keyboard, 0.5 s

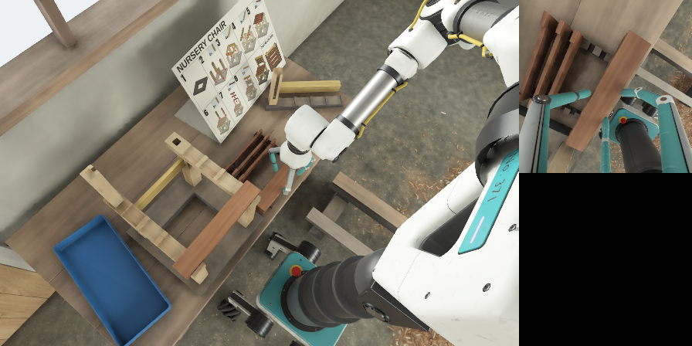R 156 937 397, 0 100 0, 79 0 -62, 67, tips 0 -39 199, 35 20 200, -34 20 200. Base. Camera 966, 7 92 40, 100 -8 0

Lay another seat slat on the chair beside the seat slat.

> x27 thumb 0 5 0 index -6 -4 -1 middle 6 -3 -1
